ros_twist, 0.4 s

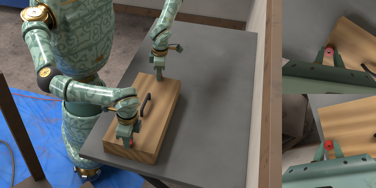R 614 -329 92, -1 0 -100, -37 93 1, 28. L 483 44 89, 0 0 -100, 55 -84 0, 28. Base. Camera 1073 -832 952, -46 57 -68, 79 61 -1

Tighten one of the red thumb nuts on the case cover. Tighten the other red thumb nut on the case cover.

right_twist: {linear: {x: 0.000, y: 0.000, z: 0.000}, angular: {x: 0.00, y: 0.00, z: -1.87}}
right_gripper: {position: 0.020}
left_twist: {linear: {x: 0.000, y: 0.000, z: 0.000}, angular: {x: 0.00, y: 0.00, z: -1.88}}
left_gripper: {position: 0.020}
cmd_vel: {linear: {x: 0.000, y: 0.000}, angular: {z: 0.000}}
